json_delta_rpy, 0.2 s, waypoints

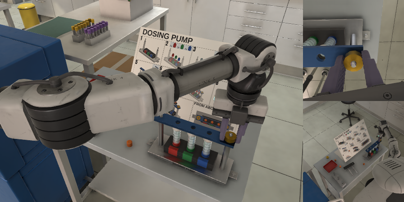R 634 -550 140, -1 1 -100, 24 -97 -1, 27. Base. Camera 167 -597 579, 68 41 -61, 50 -86 -1

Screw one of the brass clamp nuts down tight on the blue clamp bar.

{"arm": {"position": {"x": -0.8, "y": 2.1, "z": 0.0}, "rotation": {"roll": -0.2, "pitch": 0.2, "yaw": 4.2}, "grip": 0.34}}
